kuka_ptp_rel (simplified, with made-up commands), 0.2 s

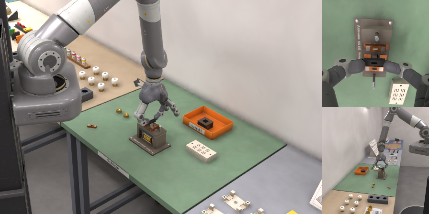R joints -18 50 10 117 -33 19 20, 463 211 107, 0 0 -100, 88 47 0, 32, tips 0 -30 158, 30 110 169, 0 25 160, -30 112 166. Torso joints 964. Base. Camera 62 -1297 1123, 24 82 -52, 97 -25 4

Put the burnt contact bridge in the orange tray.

PTP_REL {A1 1.37, A2 -2.72, A3 1.50, A4 0.91, A5 -0.01, A6 2.34, A7 -1.92}
GRIP(16.5)
SET_thumb({thumb_x 0.0, thumb_y 1.1, thumb_z 0.2})
SET_index({index_x 0.0, index_y -4.8, index_z 3.5})
SET_middle({middle_x 0.0, middle_y -1.0, middle_z -0.7})
SET_ring({ring_x 0.0, ring_y -3.8, ring_z 2.7})
